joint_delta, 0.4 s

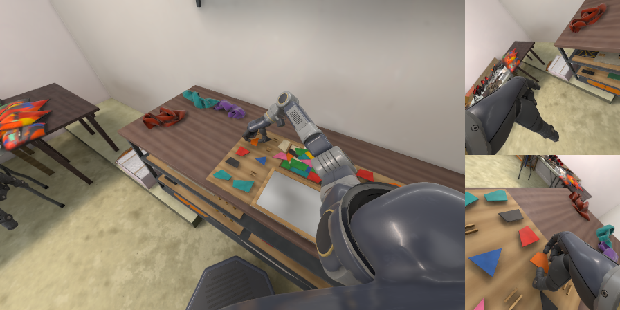R joints 43 65 -54 46 84 -87 -67, 583 -308 877, -10 5 -99, 46 89 -1, 20, tips 16 21 106, 17 69 108, 6 43 72, -10 41 63, -21 39 58. L joints 95 99 -78 108 85 -65 29, 432 417 1052, 0 0 -100, -98 -20 0, 72, tips 15 12 123, 15 -105 124, 6 -43 75, -9 -40 66, -21 -39 60. Torso joints 559. Base. Camera 106 -26 1417, 61 -22 -76, -34 -94 0

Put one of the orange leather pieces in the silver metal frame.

R520502493533509479505499t500500500i500499500m500500500r500500500l500500500 L501497498503496502502488t500491502i500515500m500500500r500500500l500500500
